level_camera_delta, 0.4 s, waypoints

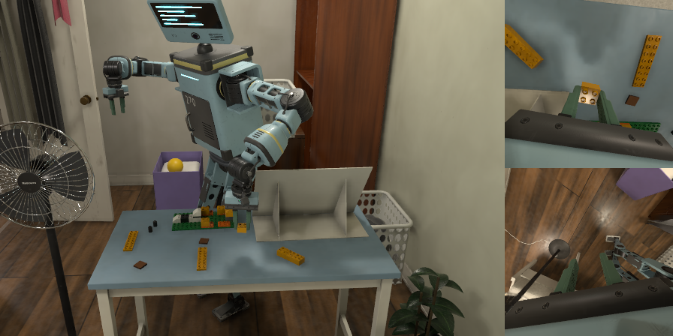R -652 516 2001, 0 100 0, 66 0 76, 41. L -35 730 1268, 0 100 0, -100 0 9, 31. Base. Camera 828, 0 38 93, 100 0 0

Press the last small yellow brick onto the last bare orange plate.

R500500500 L420498645500481500469 B500500500
